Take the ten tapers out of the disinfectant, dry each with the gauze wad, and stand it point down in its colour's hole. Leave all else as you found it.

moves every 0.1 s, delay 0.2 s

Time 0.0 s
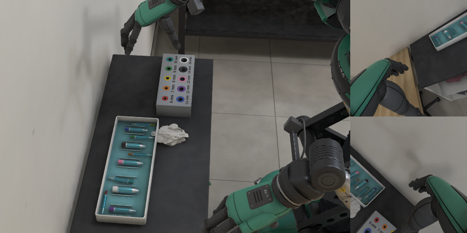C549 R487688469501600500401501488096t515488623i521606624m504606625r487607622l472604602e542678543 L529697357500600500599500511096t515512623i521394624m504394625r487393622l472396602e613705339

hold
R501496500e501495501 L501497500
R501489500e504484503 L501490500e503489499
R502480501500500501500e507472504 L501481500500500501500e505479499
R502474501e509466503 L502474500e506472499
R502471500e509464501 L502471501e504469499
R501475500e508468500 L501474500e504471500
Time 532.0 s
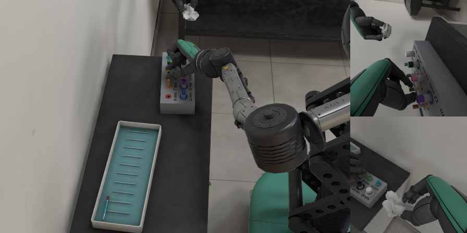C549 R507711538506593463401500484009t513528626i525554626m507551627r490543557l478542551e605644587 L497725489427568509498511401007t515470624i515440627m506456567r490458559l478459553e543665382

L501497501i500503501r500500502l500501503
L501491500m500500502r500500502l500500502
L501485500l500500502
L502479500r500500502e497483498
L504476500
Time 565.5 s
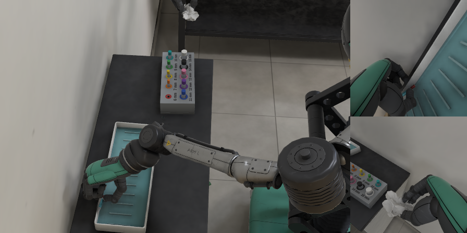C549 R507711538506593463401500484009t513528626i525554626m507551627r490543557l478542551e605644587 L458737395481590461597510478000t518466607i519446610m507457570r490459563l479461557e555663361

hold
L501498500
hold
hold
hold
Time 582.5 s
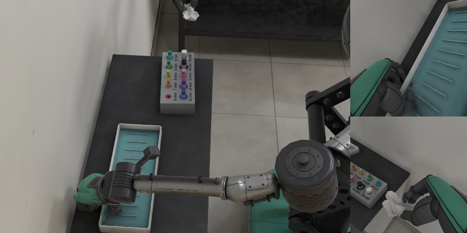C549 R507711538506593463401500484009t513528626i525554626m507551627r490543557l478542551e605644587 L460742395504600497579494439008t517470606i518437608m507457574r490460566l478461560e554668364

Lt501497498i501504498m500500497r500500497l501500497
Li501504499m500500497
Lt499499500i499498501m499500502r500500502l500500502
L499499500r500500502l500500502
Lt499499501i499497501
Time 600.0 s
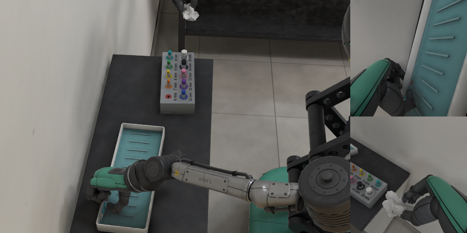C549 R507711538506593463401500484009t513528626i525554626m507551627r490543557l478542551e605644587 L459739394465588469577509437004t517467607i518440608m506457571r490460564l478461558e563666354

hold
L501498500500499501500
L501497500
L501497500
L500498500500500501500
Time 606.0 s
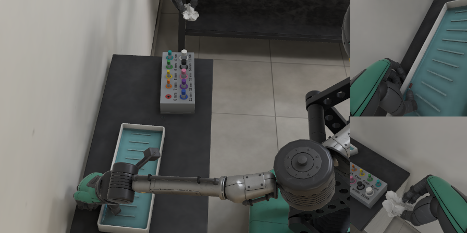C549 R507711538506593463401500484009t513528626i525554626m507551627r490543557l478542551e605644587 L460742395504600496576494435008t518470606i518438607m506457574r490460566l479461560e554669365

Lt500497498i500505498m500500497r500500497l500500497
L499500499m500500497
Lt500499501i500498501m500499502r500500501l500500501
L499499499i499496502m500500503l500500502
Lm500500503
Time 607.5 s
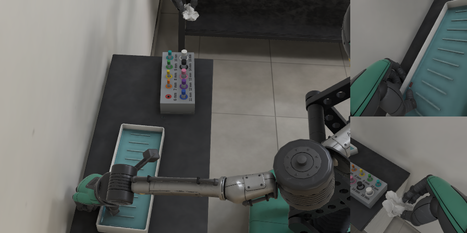C549 R507711538506593463401500484009t513528626i525554626m507551627r490543557l478542551e605644587 L460742395504600496576494435006t517468606i518438608m506456575r491460566l479461559e554669366

Li500505500m501500500
Li500505500
L500500500t500499500i500501499
Lt500497499i500502498m500500498r500500499l500500499
Lr500500498
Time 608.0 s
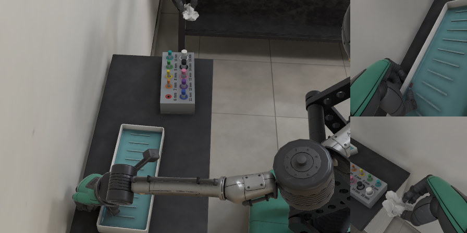C549 R507711538506593463401500484009t513528626i525554626m507551627r490543557l478542551e605644587 L459742395504600496576494435004t518469606i518444609m507457574r491460566l479461559e554669366

Lm500500497l500500498
Lr499499498
hold
hold
L500500500496501504500
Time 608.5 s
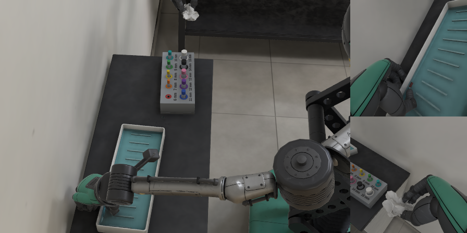C549 R507711538506593463401500484009t513528626i525554626m507551627r490543557l478542551e605644587 L459742395504600496576494435003t518467606i518443608m507456572r490459563l478461557e554669366

L500500500492501508500
L500499500489500510500
L501499500489499510500
L501499500489500511500m500500499r500500499
L501499500490500512500
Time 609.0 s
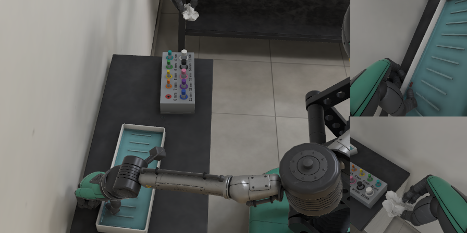C549 R507711538506593463401500484009t513528626i525554626m507551627r490543557l478542551e605644587 L459742394494599484576495436002t520467606i519444608m507456572r490459563l478461557e556667362

L500499500491499513500
L500498500493499514500
L500498500495499513500
L500497500498499510500e507501493
L500497499500499507500t498498499
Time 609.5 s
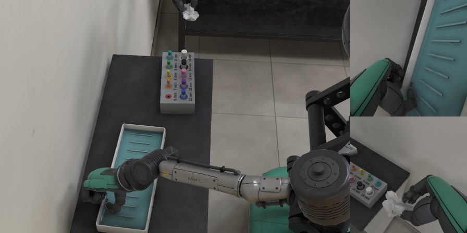C549 R507711538506593463401500484009t513528626i525554626m507551627r490543557l478542551e605644587 L459740394473591470578502437003t520468607i519445608m507455571r490459562l478461557e559665357

L499497499i500502499m500501500
hold
hold
L500499500
hold
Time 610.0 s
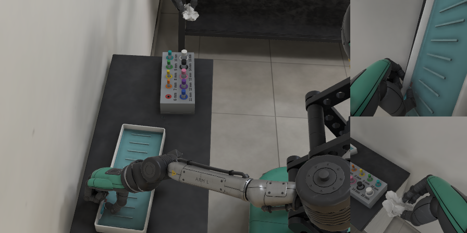C549 R507711538506593463401500484009t513528626i525554626m507551627r490543557l478542551e605644587 L458740394466589469578508438002t519467606i518444608m507456571r490459562l478461557e562666355

L501499500500500499500
hold
L500497500499500501500
hold
L501497500500500501500
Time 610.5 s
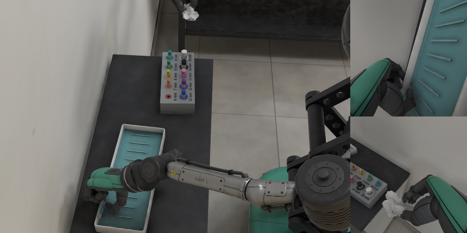C549 R507711538506593463401500484009t513528626i525554626m507551627r490543557l478542551e605644587 L458740394467589469578507438001t519467606i518444609m507457571r490459562l478461557e561666355

hold
hold
L500499501
hold
hold
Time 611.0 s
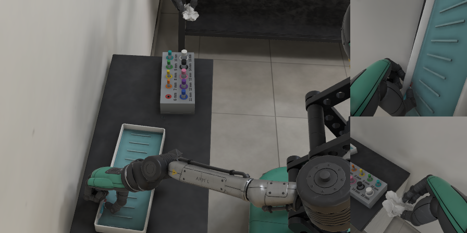C549 R507711538506593463401500484009t513528626i525554626m507551627r490543557l478542551e605644587 L458739394466588468578508438001t519467606i518444609m507457571r490459562l478461557e562666355

hold
hold
hold
hold
hold
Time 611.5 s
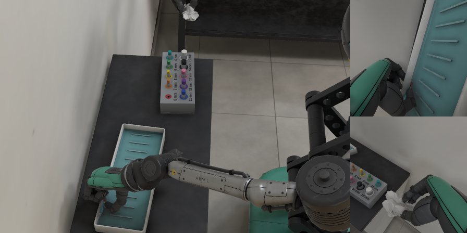C549 R507711538506593463401500484009t513528626i525554626m507551627r490543557l478542551e605644587 L458739394466588468578508438001t519467606i518444609m507457571r490459562l478461557e562666355

hold
hold
hold
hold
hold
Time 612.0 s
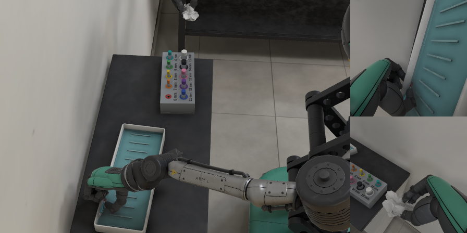C549 R507711538506593463401500484009t513528626i525554626m507551627r490543557l478542551e605644587 L458739394466588468578508438001t519467606i518444609m507457571r490459562l478461557e562666355

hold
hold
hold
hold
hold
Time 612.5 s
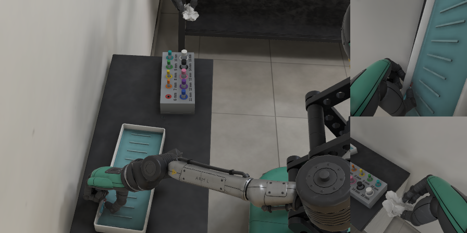C549 R507711538506593463401500484009t513528626i525554626m507551627r490543557l478542551e605644587 L458739394466588468578508438001t519467606i518444609m507457571r490459562l478461557e562666355

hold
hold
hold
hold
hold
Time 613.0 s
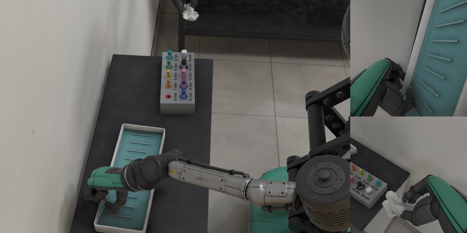C549 R507711538506593463401500484009t513528626i525554626m507551627r490543557l478542551e605644587 L458739394466588468578508438001t519467606i518444609m507457571r490459562l478461557e562666355

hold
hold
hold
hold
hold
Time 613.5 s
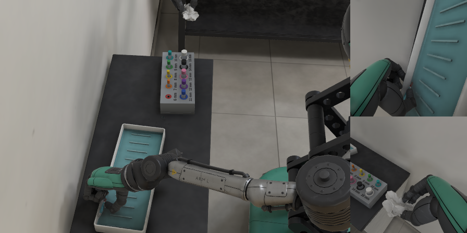C549 R507711538506593463401500484009t513528626i525554626m507551627r490543557l478542551e605644587 L458739394466588468578508438001t519467606i518444609m507457571r490459562l478461557e562666355

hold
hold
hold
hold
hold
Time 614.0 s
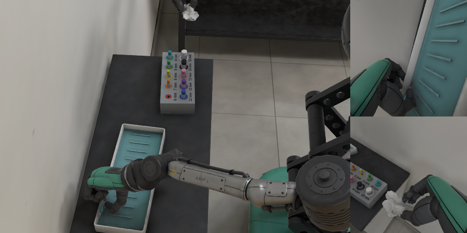C549 R507711538506593463401500484009t513528626i525554626m507551627r490543557l478542551e605644587 L458739394466588468578508438001t519467606i518444609m507457571r490459562l478461557e562666355

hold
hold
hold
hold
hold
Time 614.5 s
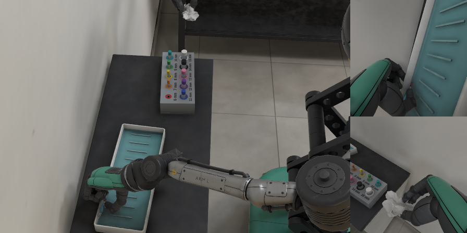C549 R507711538506593463401500484009t513528626i525554626m507551627r490543557l478542551e605644587 L458739394466588468578508438001t519467606i518444609m507457571r490459562l478461557e562666355

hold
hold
L500498501501499500500
L500498500501498500500
L500498500500497500500
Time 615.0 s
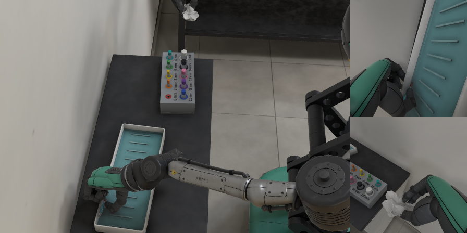C549 R507711538506593463401500484009t513528626i525554626m507551627r490543557l478542551e605644587 L458739394466588468578508438001t519467606i518444609m507457571r490459562l478461557e562666355

hold
L500499500500498500500
Lt499499499
L500498500
hold
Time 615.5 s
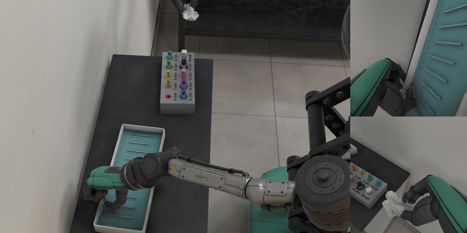C549 R507711538506593463401500484009t513528626i525554626m507551627r490543557l478542551e605644587 L458739394467589467581508442001t518466606i518444609m507457571r490459562l478461557e561667355

L500497500500499501500
hold
hold
L501498500
hold
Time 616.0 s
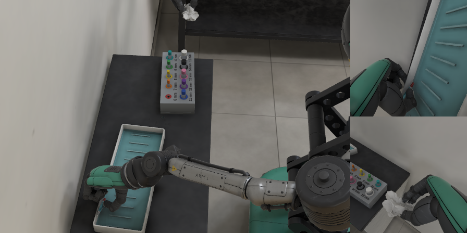C549 R507711538506593463401500484009t513528626i525554626m507551627r490543557l478542551e605644587 L458738394467588467581509442001t518466606i518444609m507457571r490459562l478461557e562667355

hold
hold
hold
hold
hold
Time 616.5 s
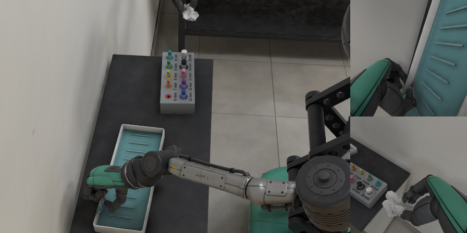C549 R507711538506593463401500484009t513528626i525554626m507551627r490543557l478542551e605644587 L458738394467588467581509442001t518466606i518444609m507457571r490459562l478461557e562667355

hold
hold
hold
hold
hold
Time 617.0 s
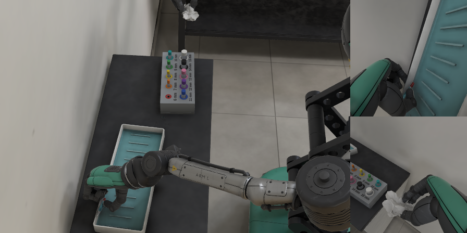C549 R507711538506593463401500484009t513528626i525554626m507551627r490543557l478542551e605644587 L458738394467588467581509442001t518466606i518444609m507457571r490459562l478461557e562667355

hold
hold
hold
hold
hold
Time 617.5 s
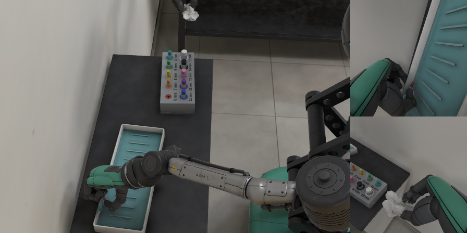C549 R507711538506593463401500484009t513528626i525554626m507551627r490543557l478542551e605644587 L458738394467588467581509442001t518466606i518444609m507457571r490459562l478461557e562667355

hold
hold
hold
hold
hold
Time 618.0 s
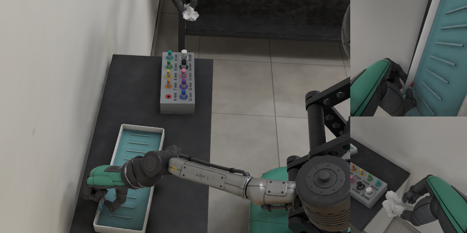C549 R507711538506593463401500484009t513528626i525554626m507551627r490543557l478542551e605644587 L458738394467588467581509442001t518466606i518444609m507457571r490459562l478461557e562667355

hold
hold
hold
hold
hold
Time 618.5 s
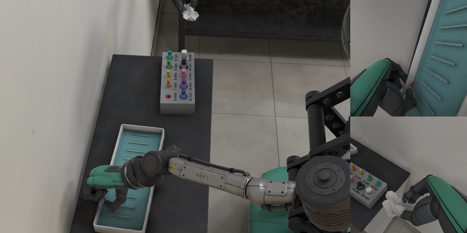C549 R507711538506593463401500484009t513528626i525554626m507551627r490543557l478542551e605644587 L458738394467588467581509442001t518466606i518444609m507457571r490459562l478461557e562667355

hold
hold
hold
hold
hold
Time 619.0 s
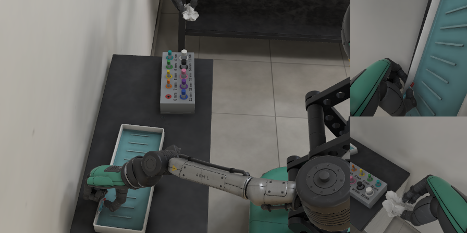C549 R507711538506593463401500484009t513528626i525554626m507551627r490543557l478542551e605644587 L458738394467588467581509442001t518466606i518444609m507457571r490459562l478461557e562667355

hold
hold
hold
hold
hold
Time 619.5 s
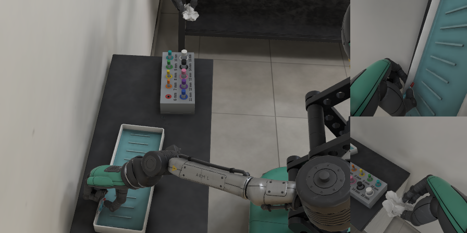C549 R507711538506593463401500484009t513528626i525554626m507551627r490543557l478542551e605644587 L458738394467588467581509442001t518466606i518444609m507457571r490459562l478461557e562667355

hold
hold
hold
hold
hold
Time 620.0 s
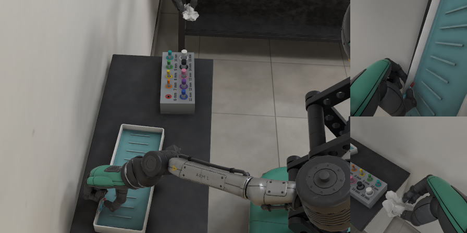C549 R507711538506593463401500484009t513528626i525554626m507551627r490543557l478542551e605644587 L458738394467588467581509442001t518466606i518444609m507457571r490459562l478461557e562667355

L500498500501499499500
L500497499
L500497499501499499500
L500497500500499500500
L500497500500499501500
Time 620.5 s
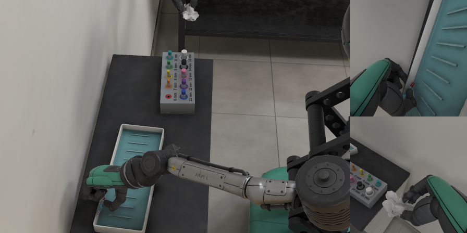C549 R507711538506593463401500484009t513528626i525554626m507551627r490543557l478542551e605644587 L458738394468589467582509443001t518466606i518444609m507457571r490459562l478461557e561666355

L500497500500499501500
hold
hold
L501498501500499501500
hold
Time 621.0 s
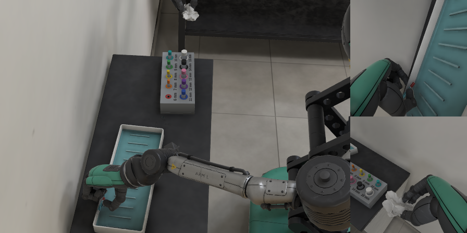C549 R507711538506593463401500484009t513528626i525554626m507551627r490543557l478542551e605644587 L457737393468589467583509445001t518466606i518444609m507457571r490459562l478461557e562666355

L501498500
L500498500501500501500t500499500
L500497500
L501497500500500501500
hold
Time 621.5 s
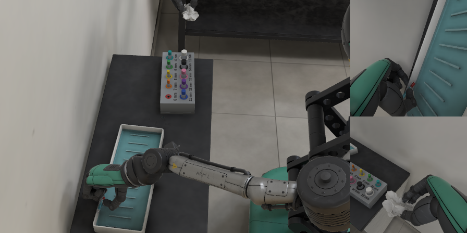C549 R507711538506593463401500484009t513528626i525554626m507551627r490543557l478542551e605644587 L457736393467589467583511446001t518466606i518444608m507457571r490459562l478461557e562667355

L500499500500500501500
L500499500
L500498500
hold
hold
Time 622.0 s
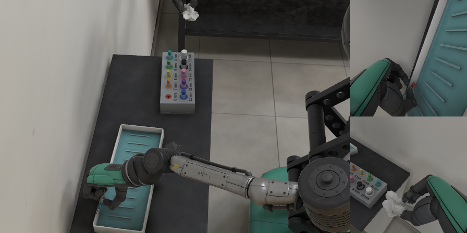C549 R507711538506593463401500484009t513528626i525554626m507551627r490543557l478542551e605644587 L457736393466588467583512446001t518466607i518444608m507457571r490459562l478461557e562667355

hold
hold
hold
hold
hold
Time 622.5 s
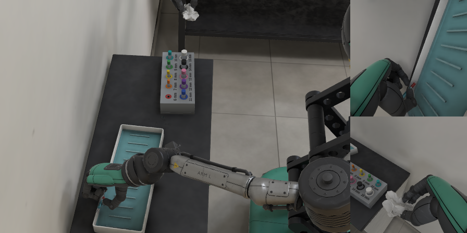C549 R507711538506593463401500484009t513528626i525554626m507551627r490543557l478542551e605644587 L457736393466588467583512446001t518466607i519444608m507457571r490459562l478461557e562667355

Lt499498499
Li500502500
hold
hold
hold
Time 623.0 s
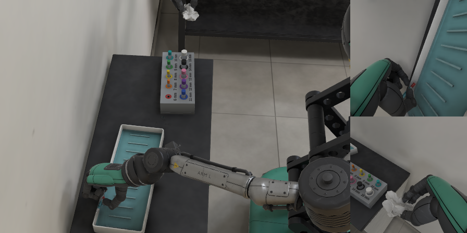C549 R507711538506593463401500484009t513528626i525554626m507551627r490543557l478542551e605644587 L457736393466588467583512446001t518466607i519444608m507457571r490459562l478461557e562667355

hold
hold
hold
hold
hold
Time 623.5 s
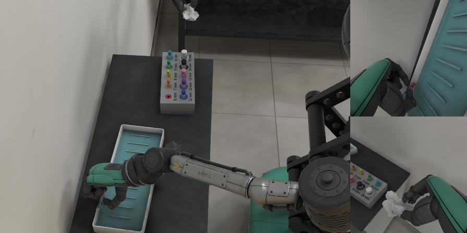C549 R507711538506593463401500484009t513528626i525554626m507551627r490543557l478542551e605644587 L457735393466588467583512446001t518466607i518444609m507457571r490459562l478461557e562667355

hold
hold
hold
hold
Lt500499499
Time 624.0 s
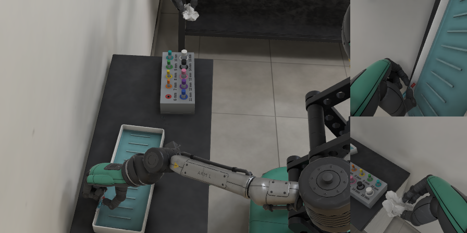C549 R507711538506593463401500484009t513528626i525554626m507551627r490543557l478542551e605644587 L457735393466588467583512446001t518466607i518444609m507457571r490459562l478461557e562667355

hold
hold
hold
hold
hold
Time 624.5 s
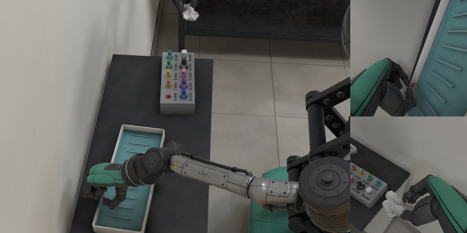C549 R507711538506593463401500484009t513528626i525554626m507551627r490543557l478542551e605644587 L457735393466588467583512446000t518466606i518444609m507457571r490459562l478461557e562667355

hold
hold
Lt500499499
hold
hold
